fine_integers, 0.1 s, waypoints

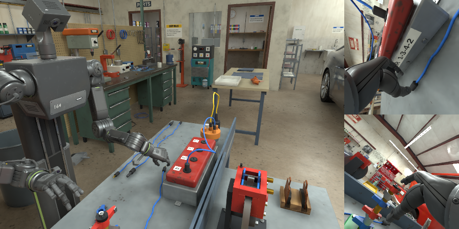R 444 -324 216, 78 -7 -62, 62 -6 79, 81, tips 13 -11 103, 20 85 106, 5 90 105, -8 34 56, -18 32 50. L 495 146 55, -8 48 -87, -97 -25 -5, 21, tips 12 -16 105, 13 -62 105, 5 -37 63, -8 -34 56, -18 -33 50. Base. Camera 898 -661 647, -37 86 -35, 92 39 -2
44431,-32445,21574,17429,15947,7756,8060,1257,-1051,10323,1984,8522,10556,545,8983,10529,-804,3407,5562,-1770,3247,4987,49543,14607,5544,-21855,16615,5172,2059,1235,-1629,10478,1304,-6244,10503,512,-3653,6252,-833,-3363,5575,-1768,-3290,5007,0,0,0

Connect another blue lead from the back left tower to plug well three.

44468,-32441,21567,17497,16020,7834,8060,1260,-1104,10347,2021,8886,10404,559,8926,10509,-804,3427,5478,-1752,3250,4997,49362,15248,4262,-21860,16653,5090,2097,1235,-1520,10417,1296,-6263,10505,509,-3655,6239,-772,-3367,5553,-1776,-3271,5063,-1,-1,0
